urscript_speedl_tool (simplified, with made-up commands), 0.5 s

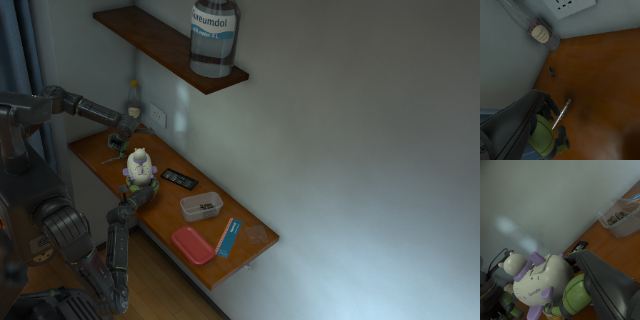R -226 1191 1293, -30 11 95, 96 3 29, 73, tips 16 3 125, 21 92 126, 5 90 125, -12 85 121, -28 104 102. L -346 1228 1465, -14 97 -22, 33 -17 -93, 11, tips 17 -29 106, 18 -65 108, 6 -44 75, -10 -40 66, -21 -39 60. Base. Camera 1271, 9 62 78, 99 -14 0

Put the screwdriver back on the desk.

right: speedl(in_tool([0.000, 0.000, 0.000, 0.00, 0.00, 0.00]), a=5)
right: rq_move(101)
right: set_thumb([0.000, 0.000, 0.000])
right: set_index([0.000, 0.000, 0.000])
right: set_middle([0.000, 0.000, 0.000])
right: set_ring([0.000, 0.000, 0.000])
right: set_little([0.000, 0.000, 0.000])
left: speedl(in_tool([-0.014, -0.057, -0.007, 0.23, 0.37, -0.54]), a=5)
left: rq_move(227)
left: set_thumb([0.000, 0.000, 0.000])
left: set_index([0.000, 0.000, 0.000])
left: set_middle([0.000, 0.000, 0.000])
left: set_ring([0.000, 0.000, 0.000])
left: set_little([0.000, 0.000, 0.000])
set_base([0.000, 0.000, 0.000])
